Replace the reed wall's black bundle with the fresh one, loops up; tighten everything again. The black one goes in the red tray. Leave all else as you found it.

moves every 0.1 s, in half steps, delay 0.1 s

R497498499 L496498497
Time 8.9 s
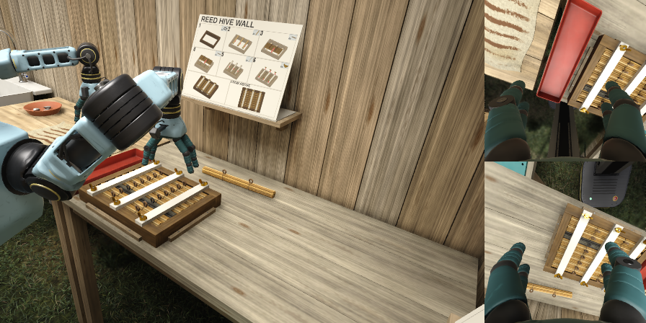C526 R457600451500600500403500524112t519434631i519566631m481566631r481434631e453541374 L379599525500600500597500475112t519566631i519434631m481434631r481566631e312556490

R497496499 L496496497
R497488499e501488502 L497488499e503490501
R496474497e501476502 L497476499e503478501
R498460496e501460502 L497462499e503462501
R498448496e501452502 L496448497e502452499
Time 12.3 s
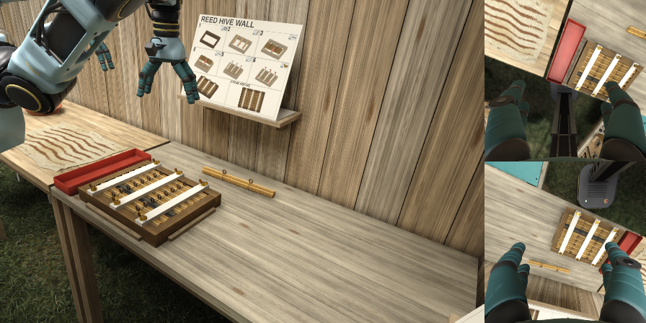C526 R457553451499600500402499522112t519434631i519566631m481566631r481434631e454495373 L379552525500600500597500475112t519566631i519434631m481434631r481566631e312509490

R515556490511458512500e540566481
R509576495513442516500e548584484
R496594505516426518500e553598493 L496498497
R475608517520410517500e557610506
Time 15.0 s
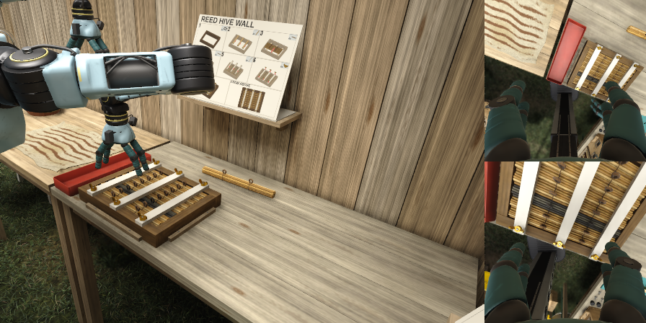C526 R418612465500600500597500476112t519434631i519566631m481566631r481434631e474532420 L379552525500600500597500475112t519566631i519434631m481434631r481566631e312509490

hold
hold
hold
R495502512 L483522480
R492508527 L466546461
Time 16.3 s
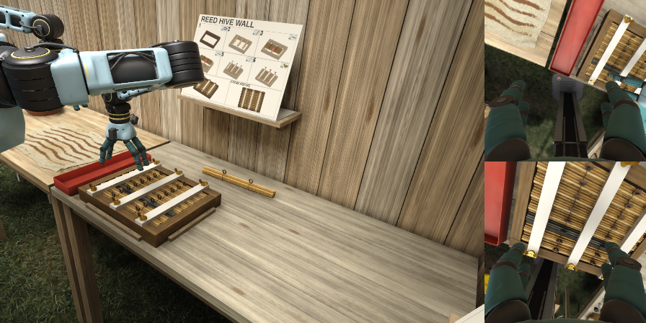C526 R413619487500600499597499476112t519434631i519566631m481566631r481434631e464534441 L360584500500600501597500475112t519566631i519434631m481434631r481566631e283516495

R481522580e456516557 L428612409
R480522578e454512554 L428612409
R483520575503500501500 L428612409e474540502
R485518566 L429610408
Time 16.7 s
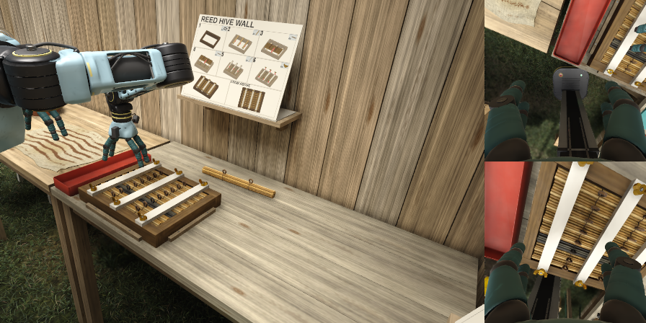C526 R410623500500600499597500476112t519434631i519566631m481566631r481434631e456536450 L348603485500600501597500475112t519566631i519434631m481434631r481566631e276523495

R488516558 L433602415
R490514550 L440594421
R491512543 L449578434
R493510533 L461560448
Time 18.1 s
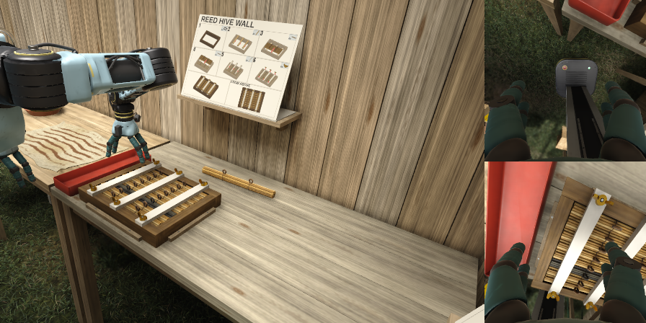C526 R407627514500600500597500476112t519434631i519566631m481566631r481434631e448540457 L333627466500600500597500475112t519566631i519434631m481434631r481566631e274534496

hold
hold
B500500499
B504497491
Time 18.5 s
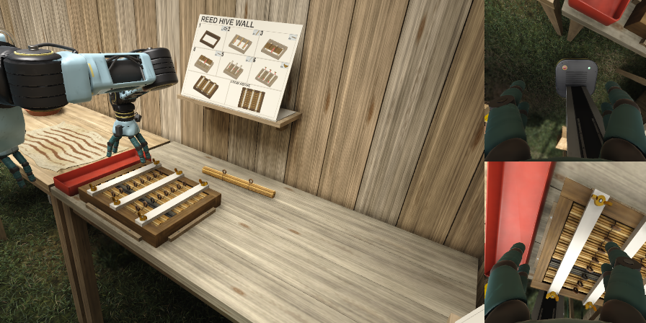C526 R407627514500600500597500476112t519434631i519566631m481566631r481434631e448540457 L333627466500600500597500475112t519566631i519434631m481434631r481566631e274534496

B510491476
B516484460
R509504500 B521479446
B526475435
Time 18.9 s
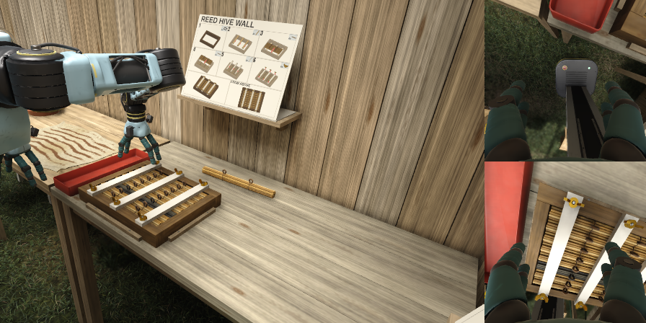C526 R426627512500600500594500466112t519434631i519566631m481566631r481434631e460540450 L347627471500600500594500465112t519566631i519434631m481434631r481566631e292534508

B528473430
B528472430
B526474434
B522478442
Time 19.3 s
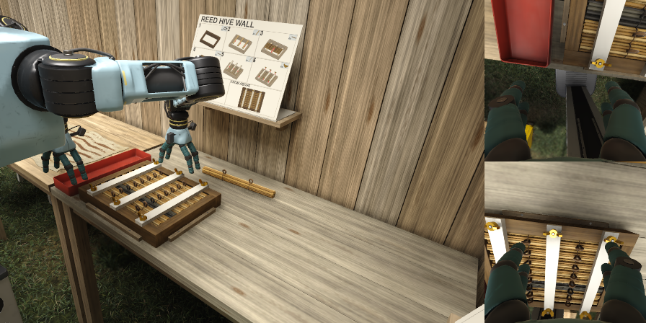C526 R462627501499600500585501447112t519434631i519566631m481566631r481434631e483540434 L376627478500600500585500447112t519566631i519434631m481434631r481566631e329534524

B517483455
B511489472
B505496488
hold
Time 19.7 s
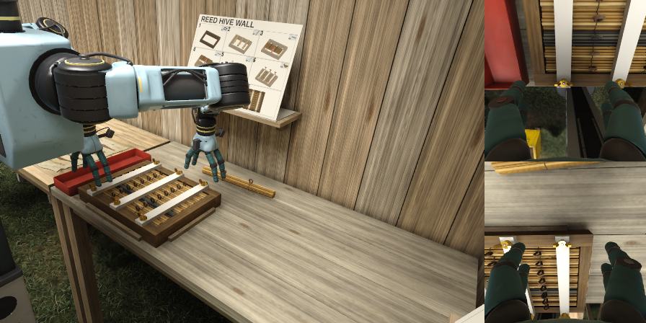C526 R477627493499600500580501440112t519434631i519566631m481566631r481434631e492540425 L390627478499600500579500439112t519566631i519434631m481434631r481566631e347534529

hold
hold
hold
hold
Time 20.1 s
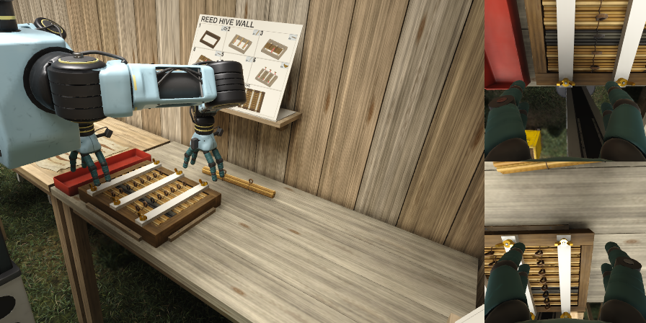C526 R476627494500600500580500440112t519434631i519566631m481566631r481434631e491540425 L388627478500600500580500439112t519566631i519434631m481434631r481566631e346534529

hold
hold
hold
hold
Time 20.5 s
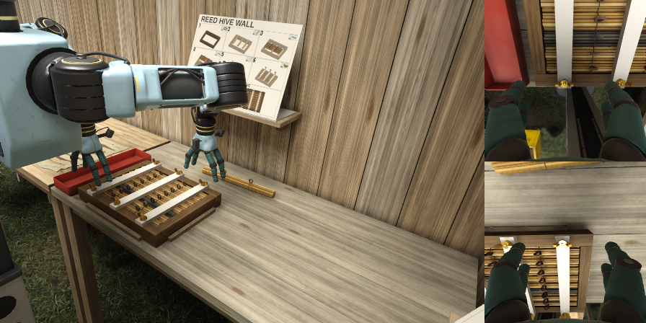C526 R476627494500600500580500440112t519434631i519566631m481566631r481434631e491540425 L389627478500600500580500439112t519566631i519434631m481434631r481566631e346534529

hold
hold
hold
hold
Lt500499500
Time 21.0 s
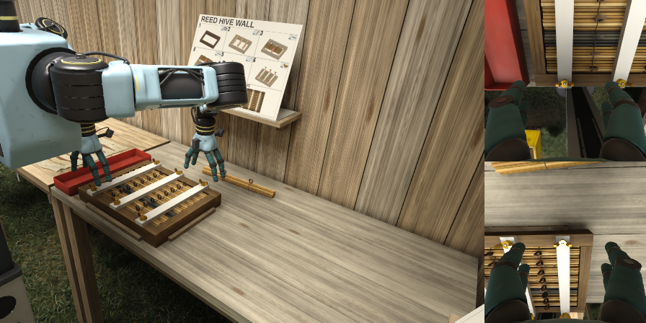C526 R476627494500600500580500440112t519434631i519566631m481566631r481434631e491540425 L389627478500600500580500439112t519566631i519434631m481434631r481566631e346534529

Lt500484506i500507503m500507503r500493503
Lt500456509i500526508m500526508r500474509
Lt500430502i500547509m500547509r500453509
Lt500417483i500549506m500549506r500451506
Lt500436476i500537501m500537501r500465501
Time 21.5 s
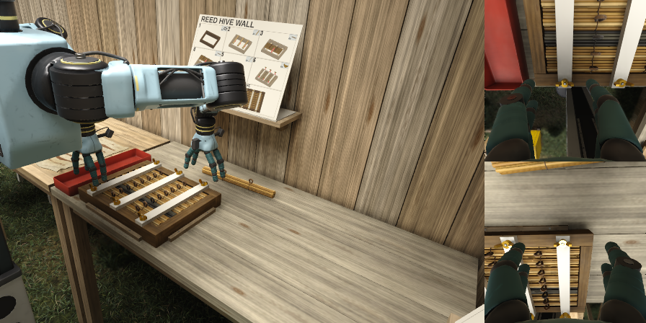C526 R476627494500600500580500440112t519434631i519566631m481566631r481434631e491540425 L389627478500600500580500439035t519513639i519462640m481462640r481538640e346534529

Lt500465481i500517499m500517499r500482499
Lt500485490i500507499m500504499r500494499
Lt498493494i500513498m500501498r500493497
Lt494502499i500520490m500501492r500499491
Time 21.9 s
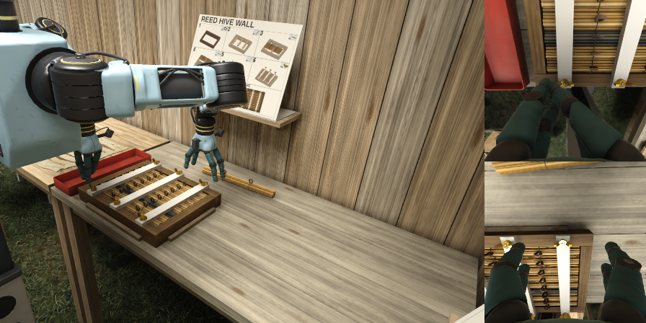C526 R476627494500600500580500440112t519434631i519566631m481566631r481434631e491540425 L389627478500600500580500439000t519480629i519469641m481487640r481513640e346534529

Lt488512501i500518477m500502477r500500476
Lt485517501i500513468m500499470r500500468
Lt488516501i500512471m500498473r500504476
Lt495508500i500503481
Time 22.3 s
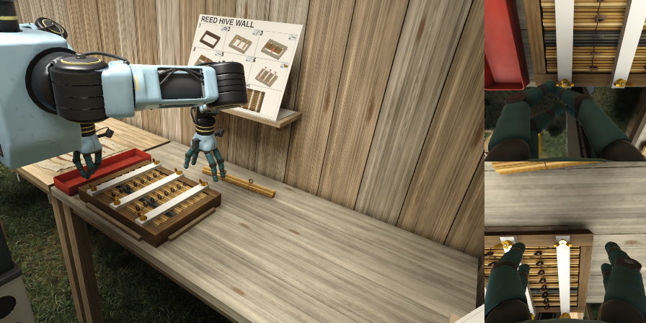C526 R476627494500600500580500440112t519434631i519566631m481566631r481434631e491540425 L389627478500600500580500439000t505494630i519485620m481490618r481508617e346534529

Lt498503500i500498494m500499492
Lt499500500i500498497m500499497r500503497
Rt500501500 Lt499499500i500500497r500501497
Rt500515506i500493503m500493503r500507503 Lr500500496
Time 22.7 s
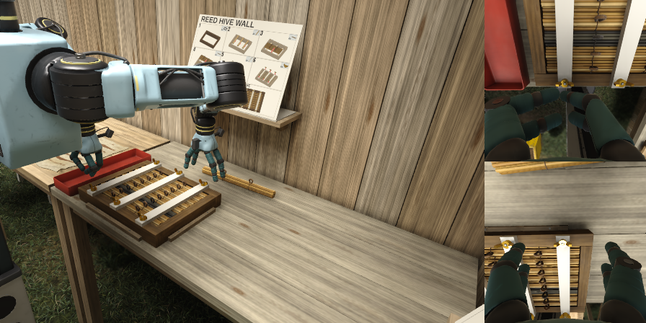C526 R476627494500600500580500440112t519434631i519566631m481566631r481434631e491540425 L389627478500600500580500439000t502500631i519485608m481488606r481513608e346534529

Rt500544509i500474508m500477508r500523508 Li500501498
Rt500570502i500453509m500458509r500542509 Lt499499501i500501499
Rt500583483i500452506m500450505r500550505 Lt499500501
Rt500562478i500463501m500465502r500535502 Lt499501501
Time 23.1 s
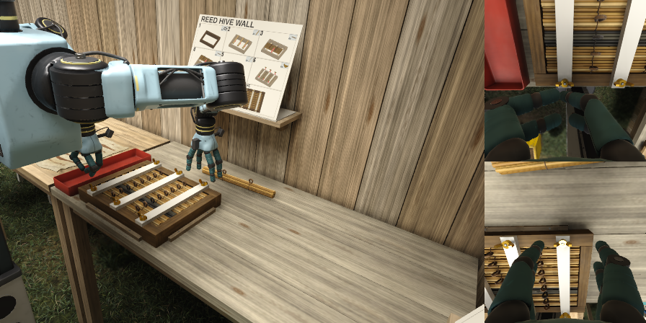C526 R476627494500600500580500440035t519487640i519537640m481540640r481460639e491540425 L389627478500600500580500439000t502498631i519486606m481488606r481512605e346534529

Rt500533483i500483499m500482500r500518500
Ri500495500
Rt498508494i500487498m500494498r500506498
Rt492498499i500479490m500495490r500505490
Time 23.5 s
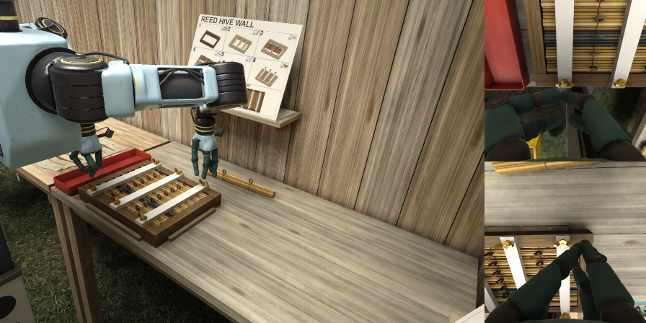C526 R476627494500600500580500440000t519521628i519532641m481515640r481485640e491540425 L389627478500600500580500439000t501499632i519487606m481488606r481512605e346534529

Rt487487501i500480477m500497476r500503476
Rt486482502i500486468m500502468r500498468
Rt490483502i500489472
Rt495493500i500498484
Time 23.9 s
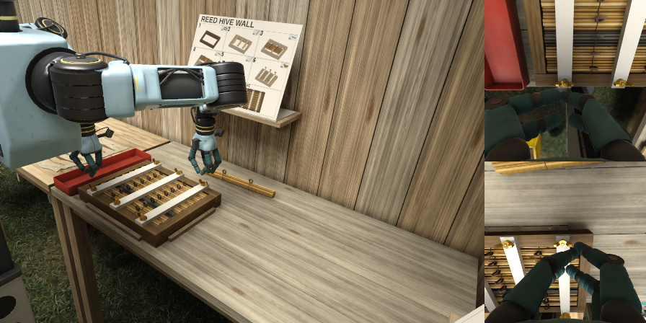C526 R476627494500600500580500440000t505506631i519515621m481509617r481491617e491540425 L389627478500600500580500439000t501499632i519487606m481488606r481512605e346534529

Rt497496500i500500491m500501493r500499493
Rt499500499i500501495m500501497r500499497
R501502502t499500500i500501497 L501502502
R507520517t499501500i500500498m500501499r500499499 L509520513
